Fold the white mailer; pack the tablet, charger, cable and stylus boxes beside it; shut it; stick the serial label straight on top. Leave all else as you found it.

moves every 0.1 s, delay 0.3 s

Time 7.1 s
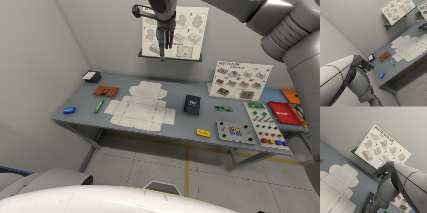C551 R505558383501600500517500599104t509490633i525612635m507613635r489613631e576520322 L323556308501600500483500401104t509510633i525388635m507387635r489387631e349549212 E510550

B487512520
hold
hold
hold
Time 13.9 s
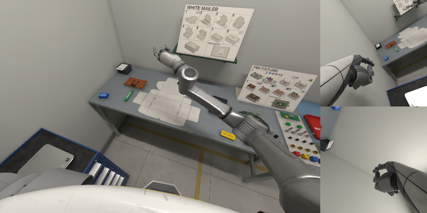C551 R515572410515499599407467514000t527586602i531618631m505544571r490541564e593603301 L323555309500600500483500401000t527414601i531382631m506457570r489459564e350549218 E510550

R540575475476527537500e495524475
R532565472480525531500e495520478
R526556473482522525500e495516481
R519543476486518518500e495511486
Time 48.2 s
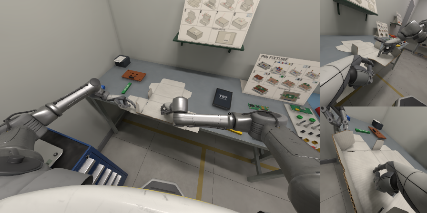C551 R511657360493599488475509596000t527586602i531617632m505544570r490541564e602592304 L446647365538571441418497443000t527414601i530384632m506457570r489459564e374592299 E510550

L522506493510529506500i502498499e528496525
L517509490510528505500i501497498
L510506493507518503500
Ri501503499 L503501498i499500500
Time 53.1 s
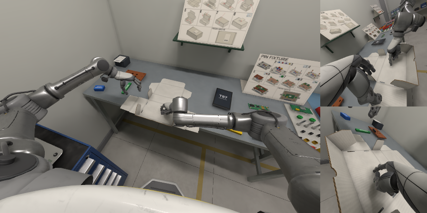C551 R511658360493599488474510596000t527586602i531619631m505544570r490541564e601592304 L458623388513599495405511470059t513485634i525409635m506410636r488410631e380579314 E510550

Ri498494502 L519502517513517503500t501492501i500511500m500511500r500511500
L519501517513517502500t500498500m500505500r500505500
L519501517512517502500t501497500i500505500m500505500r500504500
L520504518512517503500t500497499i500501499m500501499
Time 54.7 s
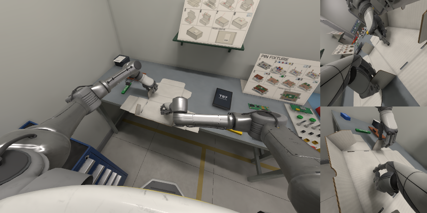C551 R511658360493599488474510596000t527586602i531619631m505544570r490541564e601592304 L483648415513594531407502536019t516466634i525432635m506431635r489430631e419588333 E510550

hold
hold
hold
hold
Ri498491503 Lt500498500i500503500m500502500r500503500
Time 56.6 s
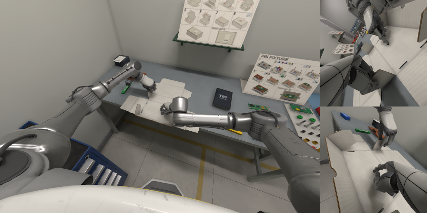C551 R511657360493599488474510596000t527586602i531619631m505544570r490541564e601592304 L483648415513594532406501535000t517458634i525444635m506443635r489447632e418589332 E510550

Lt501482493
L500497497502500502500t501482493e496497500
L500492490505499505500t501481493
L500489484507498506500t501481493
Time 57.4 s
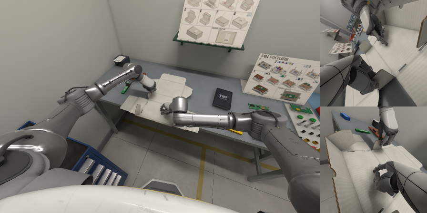C551 R511657360493599488474510596000t527586602i532618631m505544570r490541564e601592303 L482645411506592539406492533000t517458634i524444636m507444635r489448631e411588330 E510550

Ri495493503 L501497478505489502500t501481492
Ri495494502 L500499478505488500500t501481492
Ri494495502 L499502478504488497500t501481492
L499506479503487495500t501481492
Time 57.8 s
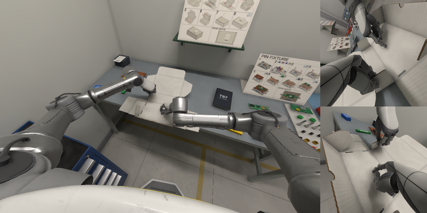C551 R511657360493599488474510596000t527586602i533616632m505544570r490541564e601592304 L481643402493587549403483517000t517458634i524444636m507443635r489448631e400593322 E510550

Ri494495502 L499509480502487493500t501481492
R504508499496501497500 L499512481501487490500t500481492i499512495r500503499
Ri494495501 L498516482501488488500t501480492i499511495r500502499
Ri493495501 L497520486500491489500t502479492i498511495
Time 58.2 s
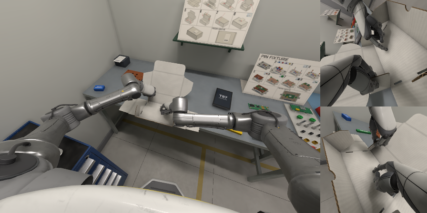C551 R510657360493599488473510596000t527586602i532617632m505544570r490541564e601592304 L481643395490584553401488500000t517458634i524444636m507444635r488449631e396599315 E510550

L497522492498495494500t502478492r501500501
L496522498t502478491r501497502
Ri493493503 Lt502477491
Lt502479492r500501500
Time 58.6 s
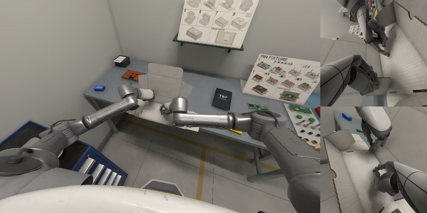C551 R511658361493599488473510596000t527586602i532620630m505544570r490541564e601592305 L481645390496583556401505486000t517460634i525446635m506446634r488450628e394611304 E510550

Ri493493503 L499507503t502481493i496514494r500503499
Lt502482493m500504498
Ri494494502 Lt502482493
Lt501482493
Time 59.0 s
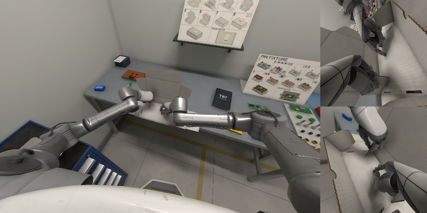C551 R511657361493599488473510596000t527586602i531618631m505544570r490541564e601592305 L481649389496584554401505485000t517458634i526444636m506445634r489446631e395612302 E510550

Lt501482494m499504498r500503498
Lt501482494
R503498500496501497500 Lt501482494
R503479499496500497500 Lt501482493
R498460500499500499500i497496501 Lt501482493r500502499
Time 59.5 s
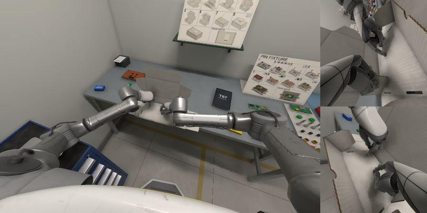C551 R510657361493599488473510596000t527586602i531618631m505544570r490541564e601592305 L481649389496584553401505485000t517458633i524444636m507445634r489447630e395612302 E510550

R491452503506501502500i503503499e503480508 Lt501482493
R486453506513503504500i505505498e499490505 Lt501482493
R482457510518506505500i505505498e494503502 Lt501483494
R479460512521508507500e488511501 Lt501483494
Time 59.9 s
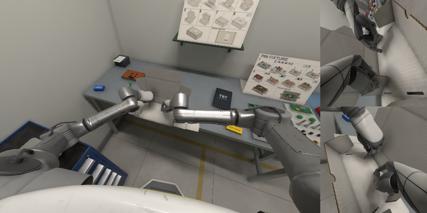C551 R511649360494599487472511596000t527586602i525613633m505544570r490541564e602587306 L481649389496585553401505485000t517458634i524443636m506445634r489448630e394612301 E510550

R478461513522508507500 Lt500483494
R482465517520506507500 Lt500483493
R490473526516505505500 Lt500483493
R498483530511504503500e492500504 Lt500483493
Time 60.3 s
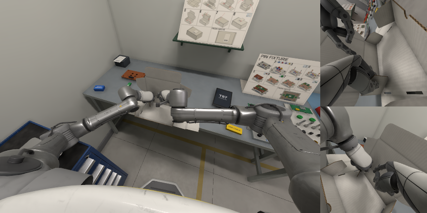C551 R503629365486598513481485597000t527586602i531618631m505544570r490541564e600586308 L481649389496585553401505485000t517458634i524443636m506445634r489447630e394612301 E510550

R503493528e498496503 Lt500483494
R507499524502500501500e502496501 Lt500483494
R508501522e502496501 Lt500483494
R508503521e501497501 Lt500483494i498513494r500503498
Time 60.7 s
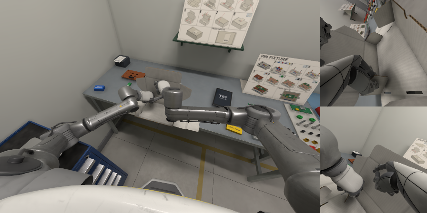C551 R498617376482591537490461592000t527586602i531618631m505544570r490541564e595589309 L481649389496585553401505485000t517458633i524444636m506445634r489447630e394612301 E510550

R508505521e499498502 Lt500482494
R507504517i499503499 Lt500482494i499512495
R504502509 Lt500481494i499511496m500503499
R499499492 Lt500481493i498510496
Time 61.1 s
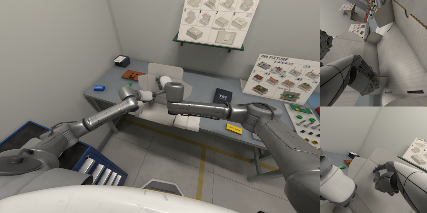C551 R501618387481591538490460591000t527586602i531617632m505544570r490541564e595587310 L480649389496584553401505485000t517459634i524445635m506445634r489446630e394612301 E510550

R492495469i499504499 Lt500481493i497509496
R494493455498500501500e507506493 Lt500481493
R507496452495500502500e519503489 Lt500482493i498511495
R522500454492500503500i500499500e530502483 Lt499482493
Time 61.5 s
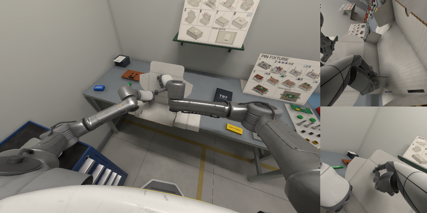C551 R502618389481590538490460591000t527586602i531618631m505544570r490541564e595587309 L480649389496584553401505485000t517459634i525446635m506445634r488446630e394612301 E510550

R533502458491499504500e538500477 Lt499482493i497511495
R537503461490499504500i500498500e542496474 Lt499482493
R538504461489499504500e542493471 Lt499482493
R537504461489499504500e542491468 Lt499482494
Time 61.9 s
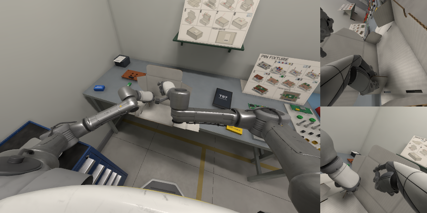C551 R505617370478592533492464593000t527586602i531620631m505544570r490541564e604589304 L480649389496584553401505485000t517459634i526445635m506445634r489446630e395612301 E510550

R537504461490499504500e542489465 Lt499483494
R538504461490499504500e541486462 Lt499483494
R538504462489499504500e540481460 Lt499482494
R530503469491499503500e531481467 Lt499482494
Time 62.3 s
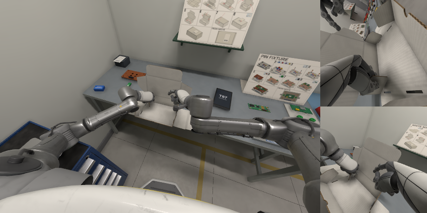C551 R521619352471594519492478597000t527586602i531618631m505544570r490541564e622588291 L480650389496585553401505485000t517459634i525445635m506445634r489446630e394612301 E510550

R515501483 Lt499482494
Lt499482493
R499500500499500500500 Lt499483493m500504498
Lt499483494
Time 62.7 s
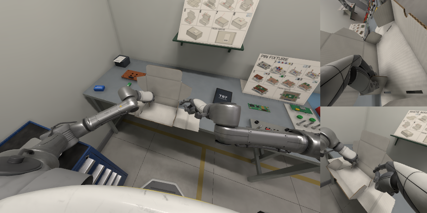C551 R536620337466594507492490599000t527586602i531618631m505544570r490541564e637581275 L480649389496584553401505485000t517459634i525445635m506445634r489447630e394612301 E510550

Rt500498502i500500501 Lt499483494
Rt496486516i499499502m500497509r500499504 Lt499483494
Rt491459530i496496503m500508538r499497525 Lt499483494
Rt486432530i495494503m500539559r498524559 Lt499483494
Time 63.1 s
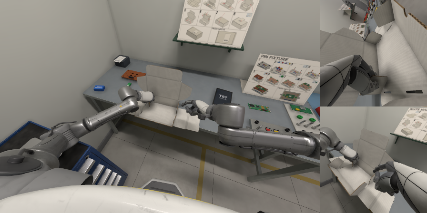C551 R537620336465594505492492599000t527586602i531618631m505544570r490541564e639580273 L480650389496584553401505485000t517459634i525445635m506445634r489447630e394612301 E510550

Rt486424515i496495502m501561551r498564560 Lt499483494
Rt491445501m501552523r500567537 Lt498483494
Rt496471496m501529504r501546507 Lt498483494
Rm500516500r501520498 Lt498483494
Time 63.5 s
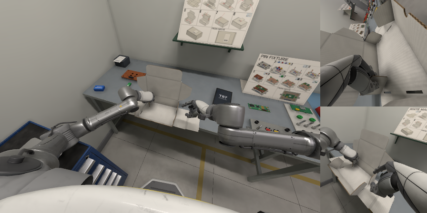C551 R537620335465594505492492599022t518546632i527615634m505552612r489539596e639580274 L480650389496584553401505485000t517459634i525445635m506445634r489447629e394612301 E510550

Rm500509500 Lt498483494
Rr500503499 Lt498483494
R506506496501504502500 Lt498483494
R520519488502513508500 Lt498483494
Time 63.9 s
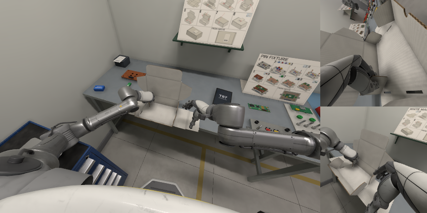C551 R537620335465594505492492599104t509490633i525613635m506610635r489612632e639580274 L480650389496584553401505485000t517459634i525445635m506445634r489447629e394612301 E510550

R531529482503520512500 Lt498483494
R535533480504523513500 Lt498483494
R534534480504524513500e499534430 Lt498483494r500504498
R532535480504524512500e494530431 Lt498483494
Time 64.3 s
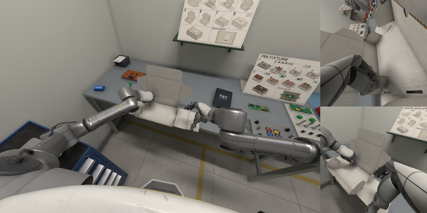C551 R543626332459591512506490599104t509490633i525612635m506612635r489613631e642589258 L480649389496585553401505485000t517459634i525445635m506445634r489447629e394612301 E510550

R531534480504523512500e488528432 Lt498483494
R532534480504523513500e482527433 Lt498483494
R526528484504519510500e482521448 Lt498483494
R513515491502510505500 Lt498483494
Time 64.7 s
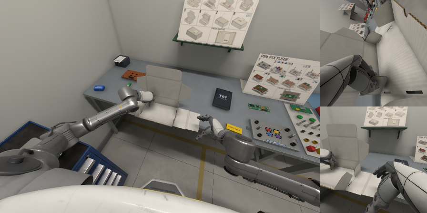C551 R555638326451582530537489592104t509490633i525612635m506612635r489613631e641600235 L480650389496585553401505485000t517459634i525445635m506445634r488447629e394612301 E510550

Lt498483494
Lt498483494
Lt498483494
Lt498483494
